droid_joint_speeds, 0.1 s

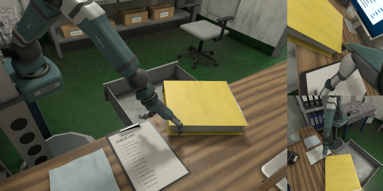R joints 67 39 100 10 -2, 300 -542 215, -7 9 -99, 41 -90 -11, 96, tips 15 -36 106, 22 129 108, 4 130 108. Torso joints 547. Camera -123 -858 826, 55 53 -65, 71 -71 2

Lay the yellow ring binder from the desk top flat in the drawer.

[-0.02, 0.01, -0.01, 0.00, 0.01, 0.00, 0.000, 0.000, 0.000, 0.000, 0.000, 0.000, 0.000, 0.000, 0.000, 0.000]
